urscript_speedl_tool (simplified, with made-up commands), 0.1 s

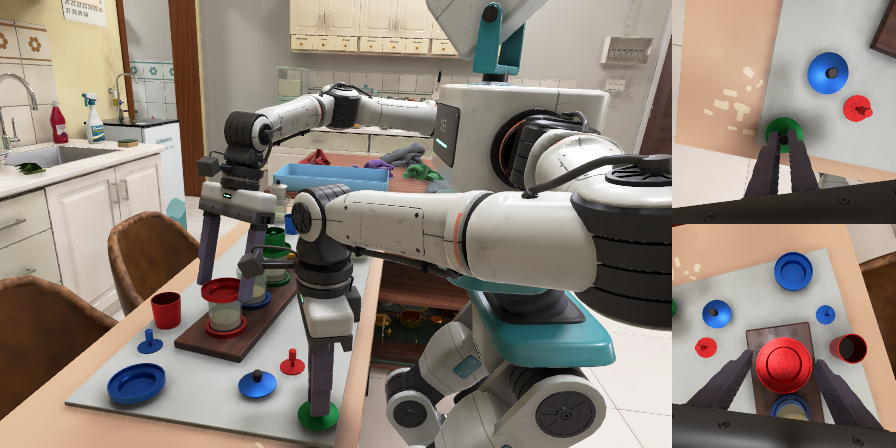R -174 334 637, -14 97 -22, -84 0 55, 87. L -6 400 451, 0 100 0, -20 0 98, 12. Base. Camera 439, 1 32 95, 100 -4 0

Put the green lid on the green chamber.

right: speedl(in_tool([0.007, -0.005, -0.111, 0.00, 0.00, 0.00]), a=5)
right: rq_move(108)
left: speedl(in_tool([0.000, 0.000, 0.000, 0.00, 0.00, 0.00]), a=5)
left: rq_move(237)
set_base([0.000, 0.000, 0.00])
